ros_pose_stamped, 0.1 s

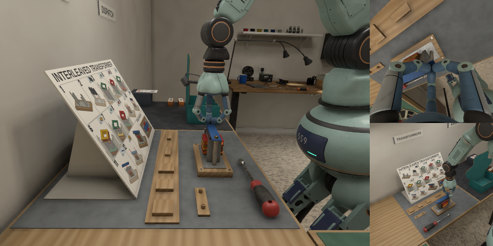R 408 21 102, 0 0 -100, -91 -42 0, 4, tips 0 -10 133, 9 6 133, -9 5 133. Base. Camera 575 658 311, -13 -94 -31, -99 13 3
pose: {position: {x: 0.4083, y: 0.0206, z: 0.1016}, orientation: {x: -0.841, y: 0.541, z: 0.001, w: 0.001}}
gripper: {position: 0.0041}
thumb: {thumb_x: 0.0000, thumb_y: -0.0097, thumb_z: 0.1326}
index: {index_x: 0.0090, index_y: 0.0057, index_z: 0.1329}
middle: {middle_x: -0.0085, middle_y: 0.0050, middle_z: 0.1330}
base: {forward: 0.0000, left: 0.0000, turn_left: 0.000}

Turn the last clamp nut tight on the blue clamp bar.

pose: {position: {x: 0.4083, y: 0.0205, z: 0.1007}, orientation: {x: -0.813, y: 0.582, z: 0.000, w: -0.001}}
gripper: {position: 0.0036}
thumb: {thumb_x: 0.0000, thumb_y: 0.0043, thumb_z: 0.1213}
index: {index_x: -0.0103, index_y: -0.0062, index_z: 0.1150}
middle: {middle_x: 0.0114, middle_y: -0.0061, middle_z: 0.1130}
base: {forward: -0.0001, left: 0.0000, turn_left: 0.000}
